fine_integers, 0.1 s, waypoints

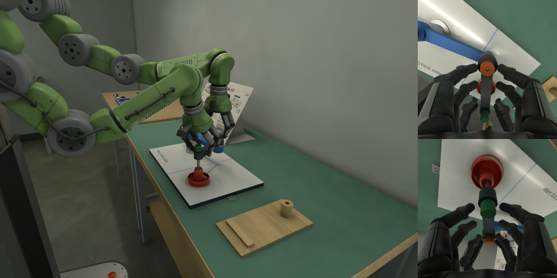R 532 -95 133, 29 25 -92, -65 76 0, 44, tips 19 -30 147, 18 30 146, -18 30 147, -18 -29 146. L 599 -33 147, -1 0 -100, 68 -73 -1, 34, tips 19 25 147, 18 -25 146, -18 -25 147, -18 25 146. Base. Camera 311 -795 461, 30 88 -38, 95 -31 2
53153,-9458,13305,-9660,25967,1973,4365,1876,-2994,14675,1842,2971,14624,-1842,2967,14652,-1842,-2945,14635,59946,-3337,14682,-29194,-11449,72,3362,1878,2477,14670,1842,-2486,14643,-1842,-2512,14697,-1842,2493,14606,0,0,0

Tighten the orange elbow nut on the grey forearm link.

53154,-9460,13303,-9557,26048,2010,4413,1880,-2987,14674,1842,2982,14617,-1842,2981,14601,-1842,-2971,14605,60954,-3848,14705,-23902,-20338,55,3459,1877,2473,14674,1842,-2422,14631,-1842,-2410,14615,-1842,2491,14706,-12,17,7
